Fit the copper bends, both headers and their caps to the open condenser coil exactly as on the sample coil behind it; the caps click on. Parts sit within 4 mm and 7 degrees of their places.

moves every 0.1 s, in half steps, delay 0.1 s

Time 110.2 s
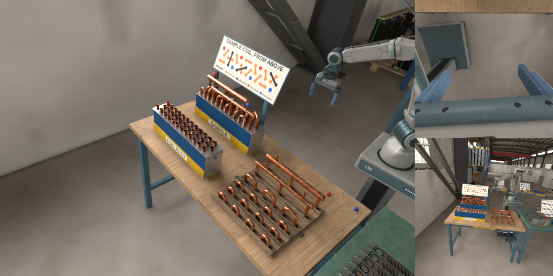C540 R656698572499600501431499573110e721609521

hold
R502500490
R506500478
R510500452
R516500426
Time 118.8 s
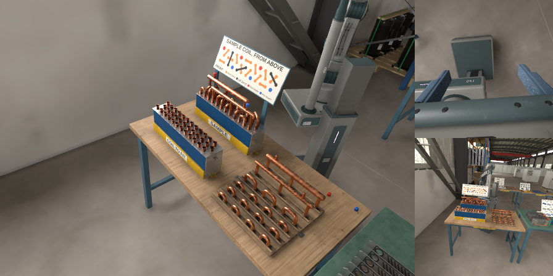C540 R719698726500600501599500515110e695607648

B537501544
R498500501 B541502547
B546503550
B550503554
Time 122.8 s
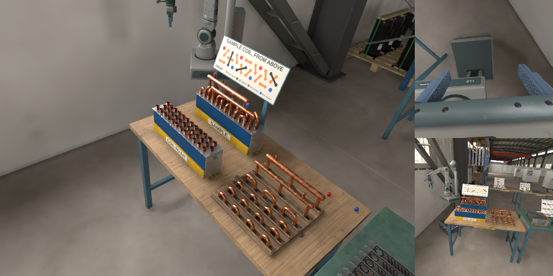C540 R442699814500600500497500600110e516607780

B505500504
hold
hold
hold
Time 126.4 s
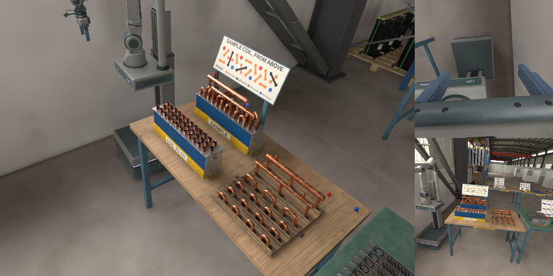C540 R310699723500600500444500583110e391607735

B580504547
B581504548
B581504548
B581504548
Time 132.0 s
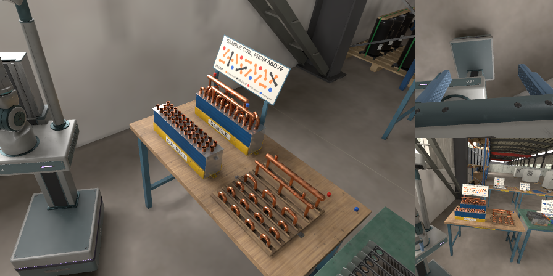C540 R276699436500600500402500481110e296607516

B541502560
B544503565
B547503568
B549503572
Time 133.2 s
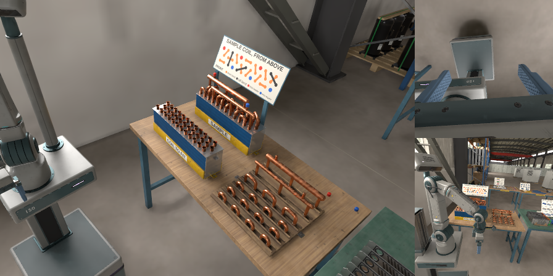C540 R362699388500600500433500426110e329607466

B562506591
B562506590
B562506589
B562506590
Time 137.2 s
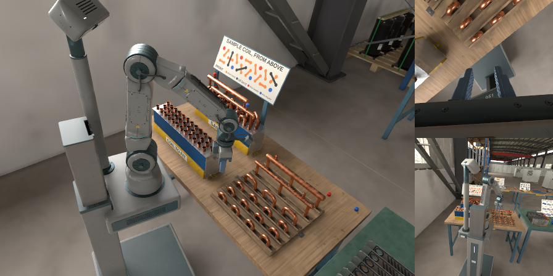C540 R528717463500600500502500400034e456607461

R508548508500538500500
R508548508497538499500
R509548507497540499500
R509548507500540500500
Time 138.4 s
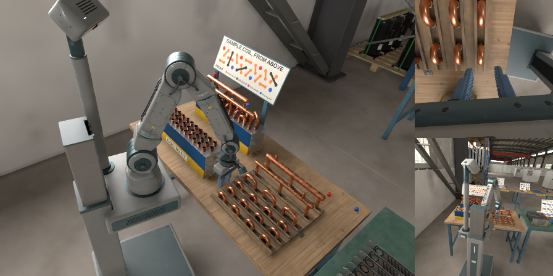C540 R533748468500600500427500432034e485614467

R504546505500514500500
R503532501
R500516500
hold
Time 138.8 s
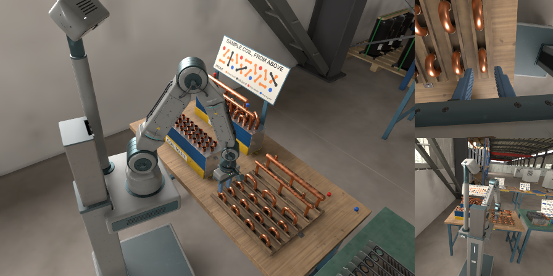C540 R534756469499600500421500438034e495619469

hold
hold
R500512504
R499524507
R499540507
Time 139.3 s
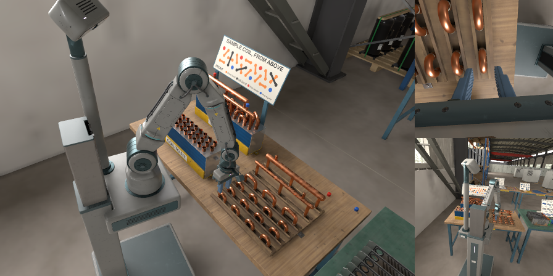C540 R534757469500600500421500438034e496619469

R499548503
R500542500
R500528500
R500512500
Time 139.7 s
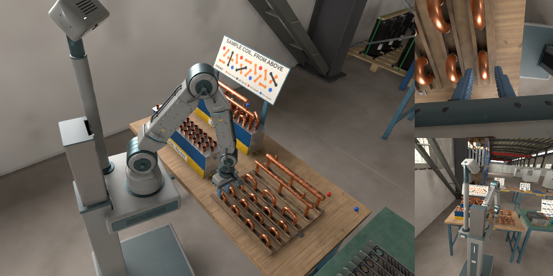C540 R534766470499600500421500438034e504624470

hold
hold
R500500500499500498466
hold
hold
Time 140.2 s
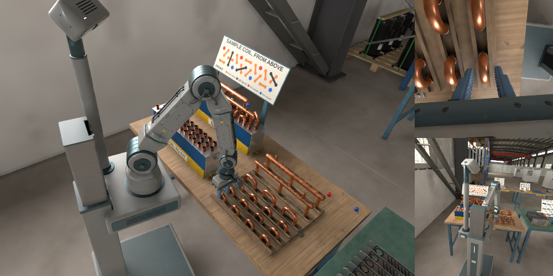C540 R534768470500600500421500438034e505625470

hold
R500496500
R500482500
R499462503
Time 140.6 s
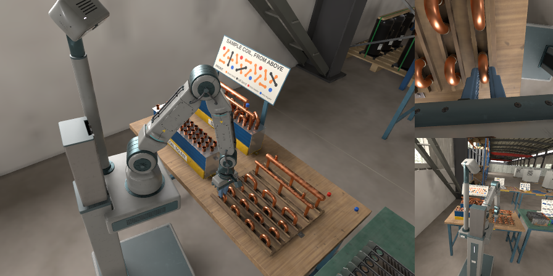C540 R534767470500600500421500438015e505625470

R495432509
R488408518
R476400534
R465404550
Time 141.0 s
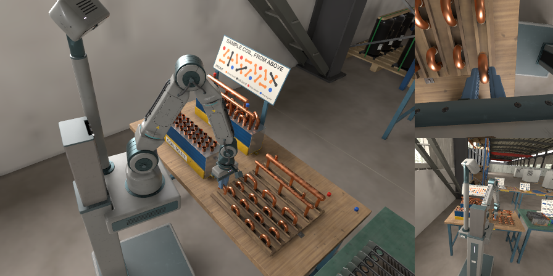C540 R532752472501600500421501438015e492618471

R458408559
R455410563
R454414566
R453420568501500502500
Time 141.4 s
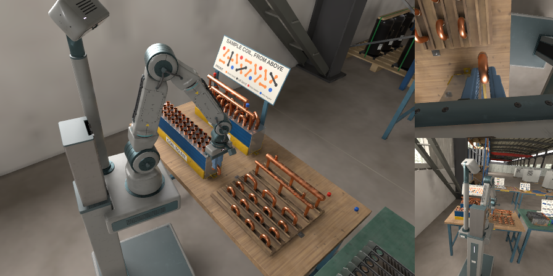C540 R523733485501600500421500438015e469609470

R448432577
R443446584
R439464592
R437480595
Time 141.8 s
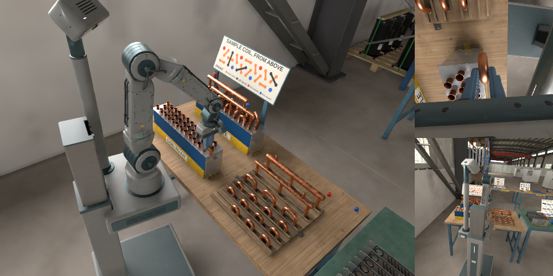C540 R512720501500600500421500438015e455607464

R435490598
R434496598500500500500
R434496598
R434496598
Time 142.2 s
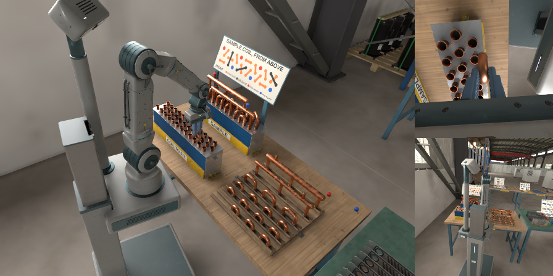C540 R499718520501600499421500438015e453607466

R434496598
R435498598
R435498598
R435496596
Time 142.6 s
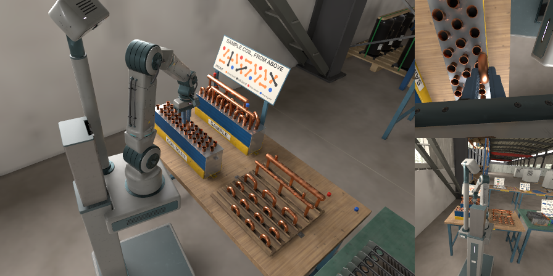C540 R485717540500600500421500438015e456607473

R433494597
R434496598500502500500
R434496598
R434496598
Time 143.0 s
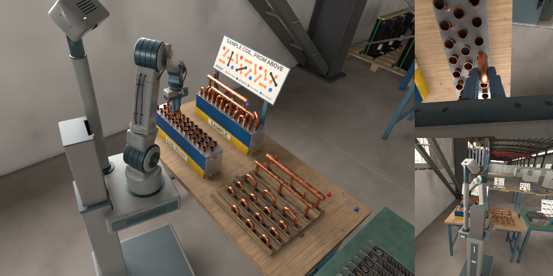C540 R471716560500600499421500439015e459610485

R433494597
R435496596
R437500595e501534574
R440506587502500499500e499538572
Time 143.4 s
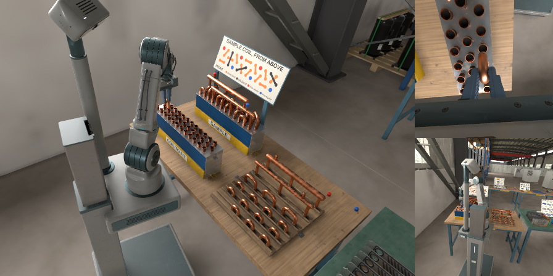C540 R458715580500600499421499439015e460615500

R456528565
R473548538
R488550518
R498536505
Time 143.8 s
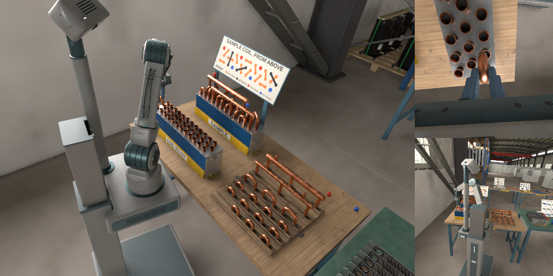C540 R449722592500600500421500439015e460623513

hold
R501504497
hold
hold
R496500500
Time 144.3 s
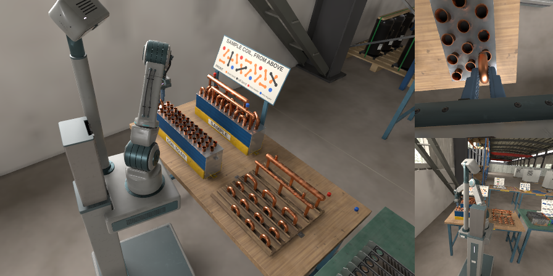C540 R449725592500600500421500439015e460624515

R492502501500498500500
R490502502
R492502501
R494504501
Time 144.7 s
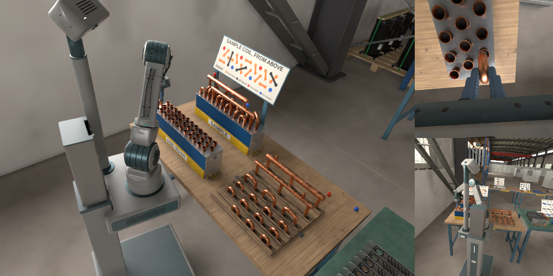C540 R448726593500600500421500438015e459625516

R497510499
R500516500
R502522499
R500522500
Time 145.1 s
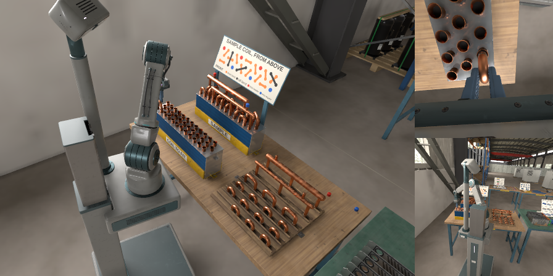C540 R447728593500600500421500438015e459625517

R500518500
R500510500
hold
hold
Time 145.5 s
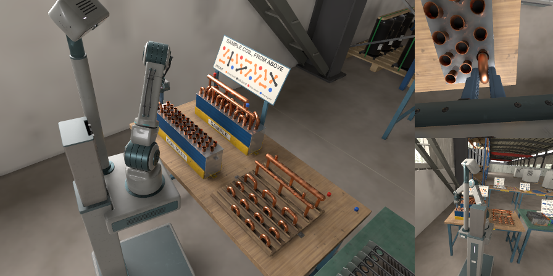C540 R447730593500600500421500438015e459626518

R500500500
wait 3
R500500500500500500519
hold
hold
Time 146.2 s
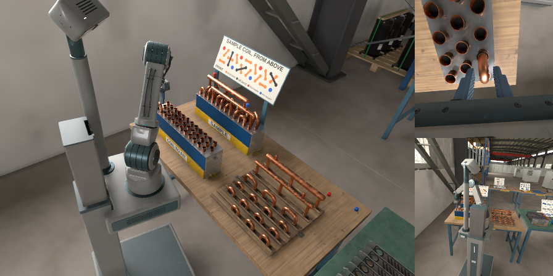C540 R447730593500600500421500438034e459626518

R500500500
R500494500
R500482500
R502462495
R511442484
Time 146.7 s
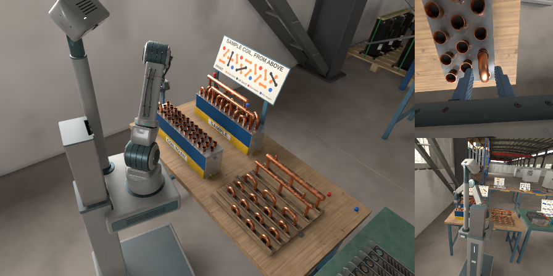C540 R447729593500600500421500438034e459626517

R528438468
R550462444
R566490421
R575506411
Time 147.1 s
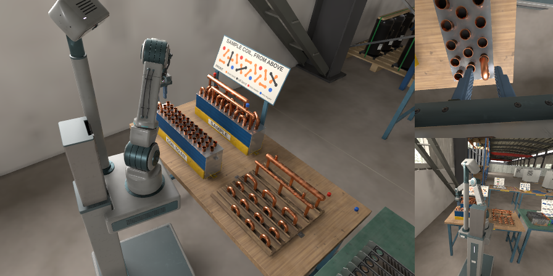C540 R452719586500600500421500438034e460620508

R575510411
R575512411
R575512411
R577510410
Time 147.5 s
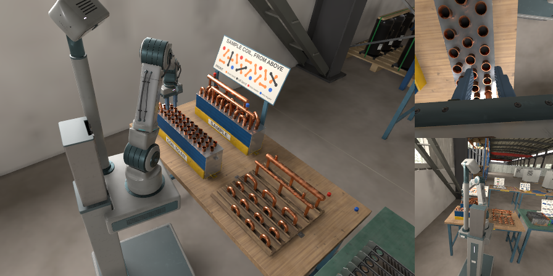C540 R468721569500600500421500438034e462614495

R577510410
R575512411498500501500
R575512411
R575510411
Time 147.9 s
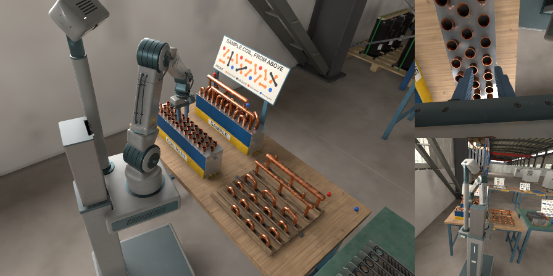C540 R483723550500600500421500438034e462610484

R575510411500500500500
R575512411
R575512411500500500500
R575512411
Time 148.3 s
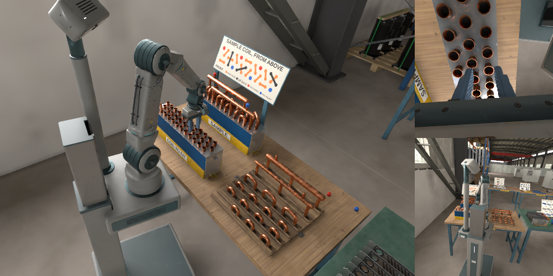C540 R499725532500600500421500438034e462609477

R575512411
R575514411
R574520414
R572530414500500500500
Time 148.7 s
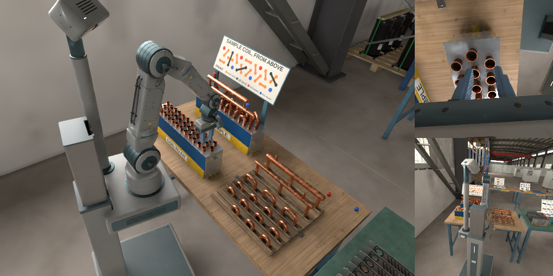C540 R514728514500600500421500438034e465609473

R571542417
R568552420
R565560424
R562564427e585530494
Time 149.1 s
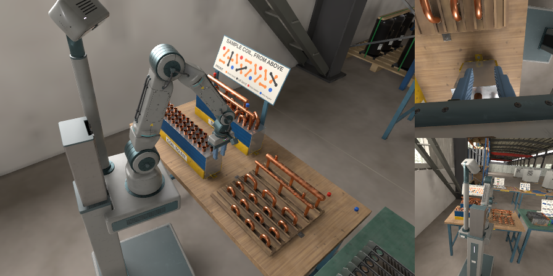C540 R529736497500600500422500438034e476611474

R559570431
R554580438
R542586451
R524586470
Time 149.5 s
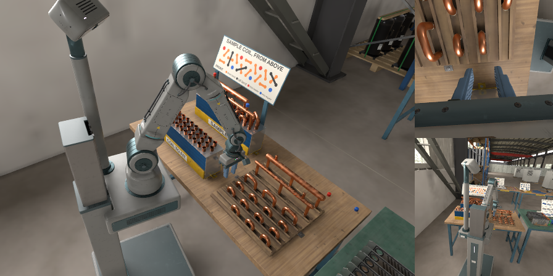C540 R541751482500600500421500438034e494618472

R510574487
R501554497
R500532500
hold
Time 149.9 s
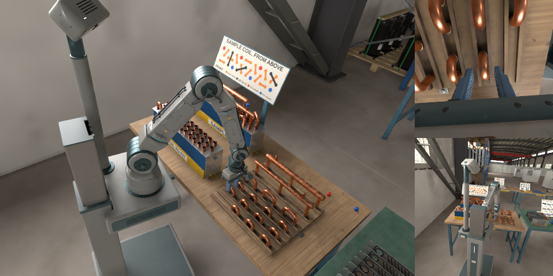C540 R545766478500600500421500438034e507627472

hold
hold
hold
R500500500500500500466
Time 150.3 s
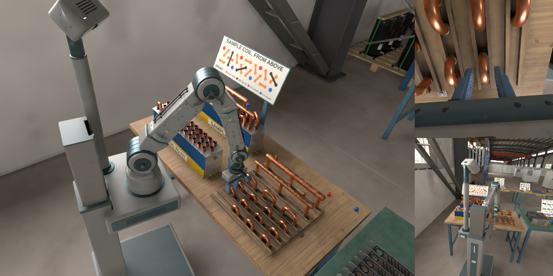C540 R544767478500600500421500438034e509628473

hold
hold
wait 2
R500486500
R498468501
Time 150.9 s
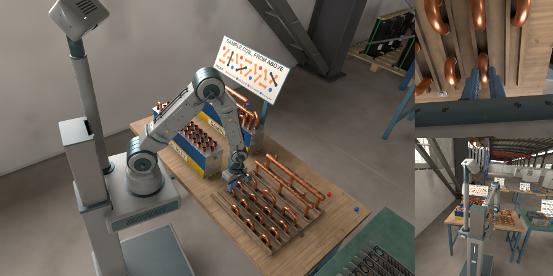C540 R545767478500600500421500438015e509628473

R496438506500498500500
R489412516500496500500
R479400531500492500500
R466402547500486500500
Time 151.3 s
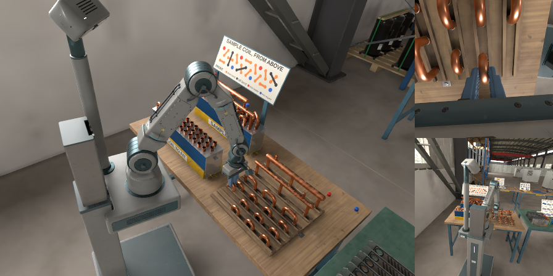C540 R544756480500600500422500437015e499622472

R459408557501482502500
R457412562499478503500
R453414564499476503500
R452418566500476500500
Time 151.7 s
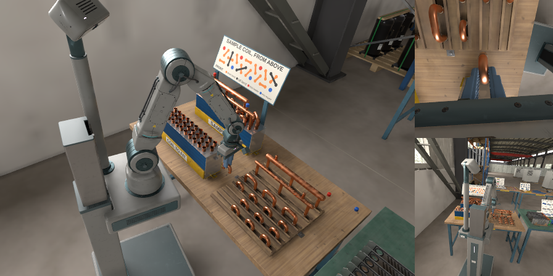C540 R536737490500600500430500428015e480612472

R449428572500478500500
R444442581501476502500
R439460590501476502500
R435476591500476500500
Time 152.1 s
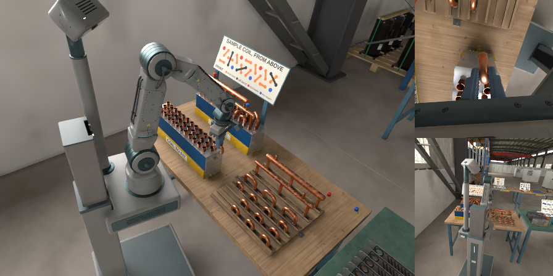C540 R525722505500600500443500418015e466608470

R433488592500478500500
R434494594501478502500
R433496597501476502500
R433496597500476500500
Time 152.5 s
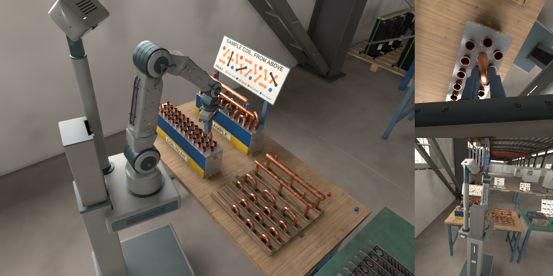C540 R511718524500600499458500409015e462608473

R433496597502476499500
R435496596503476501500
R432496595501476502500
R432496595500476500500
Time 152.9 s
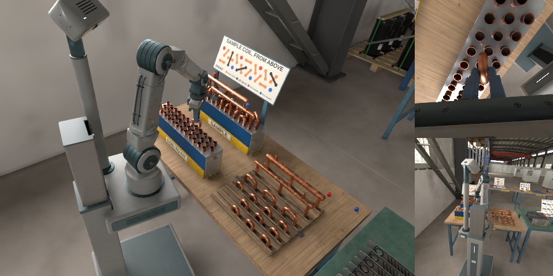C540 R498717544500600500474500404015e464609479

R433496597500476500500
R433496597500478500500
R433496597502478499500e516524558
R432496595502476499500
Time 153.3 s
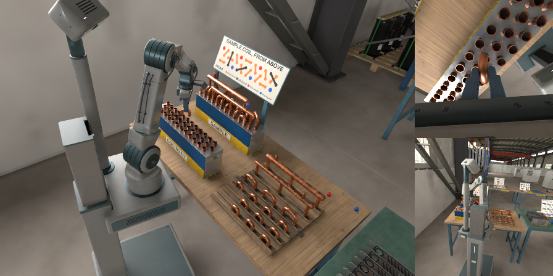C540 R483716564500600499490499400015e467613490

R434496594501476502500
R432496595501478502500
R434498594500480500500
R436502589502486499500
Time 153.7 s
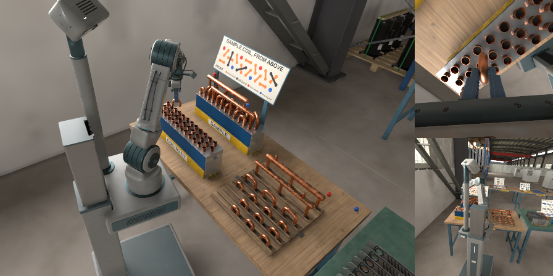C540 R470716583500600499506499400015e469619504

R453524568502492499500
R471546543
R488550518
R496538506
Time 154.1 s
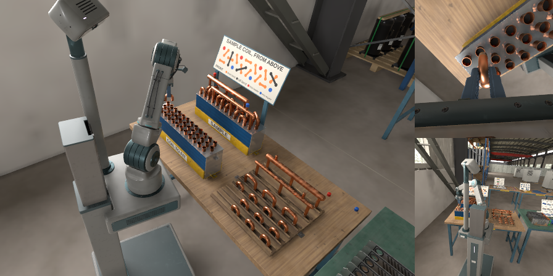C540 R459720598500600499514499401015e468627517

R499520498
hold
hold
R500500500
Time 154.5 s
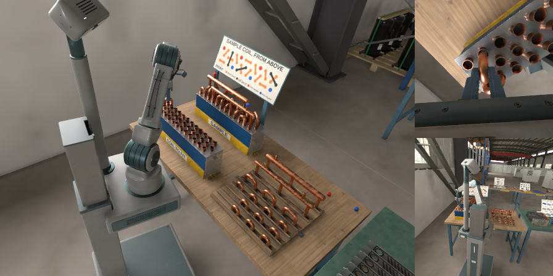C540 R459725598500600500513500401015e468629519

hold
R500504500500498500500
R501510497
R501518497
R502522499
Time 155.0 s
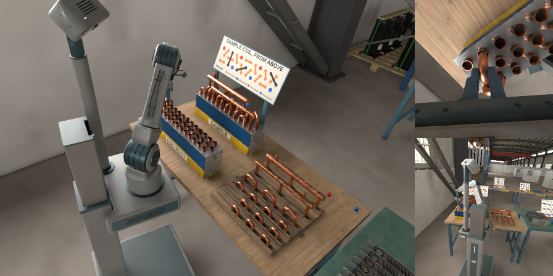C540 R459727598500600500514500401015e468629519

R500522500
R500518500
R500510500
hold
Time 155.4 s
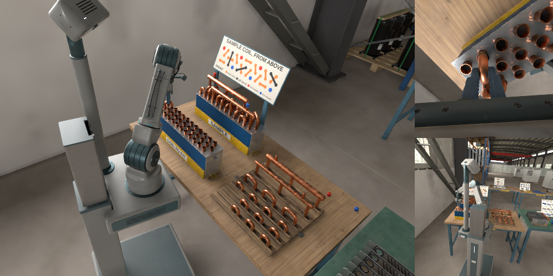C540 R459730598500600500514500401015e468630521

hold
R501500502
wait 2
R500500500
R500500500500500500519
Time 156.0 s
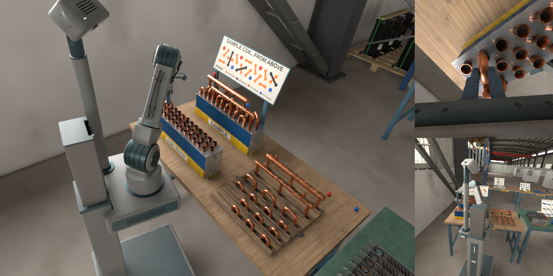C540 R459730598500600500514500401015e468630521

hold
hold
hold
R500498500
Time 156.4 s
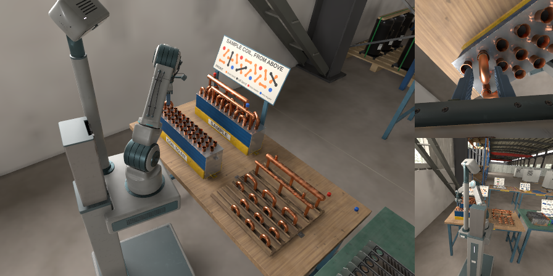C540 R459730598500600500514500401034e468630521

R500486500
R503468497
R510446487
R523438473500504500500
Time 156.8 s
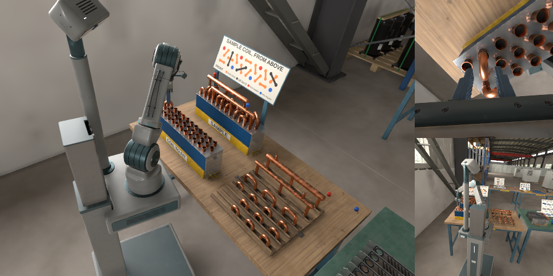C540 R459726598500600500514500401034e468629520

R543456449500508500500
R562484427500514500500
R573502416500518500500
R576508413500522500500
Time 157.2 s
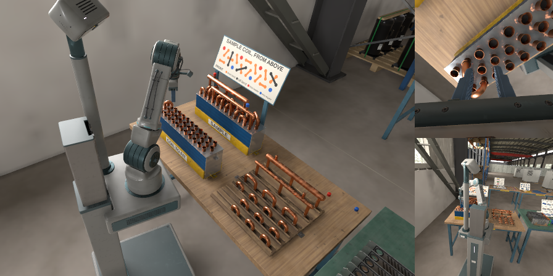C540 R469719587500600500507500400034e469622509

R575510411498524501500
R575512411498524501500
R576512413500524500500
R576512413500524500500
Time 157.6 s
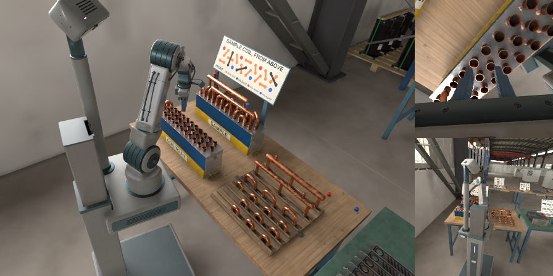C540 R484721569500600500491500400034e470616497

R575510411500526500500
R575510411498526501500
R574510414500524500500
R576512413500524500500
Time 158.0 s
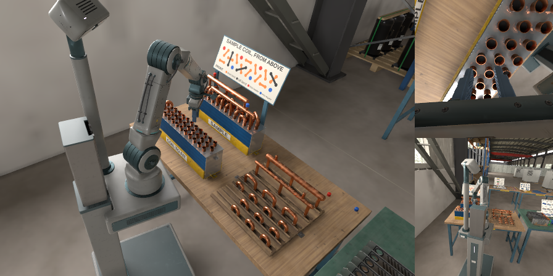C540 R500724551500600500473500404034e470613487

R574512414500524500500
R576510413498524501500
R576510413497524499500
R575512411499524498500
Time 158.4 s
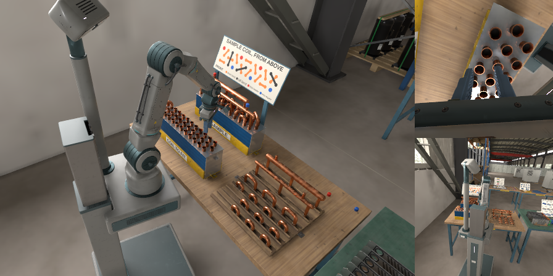C540 R515726533500600500457500410034e472611481

R573514412500524500500
R574518414500524500500
R574528418500524500500e541510484
R572538419500524500500
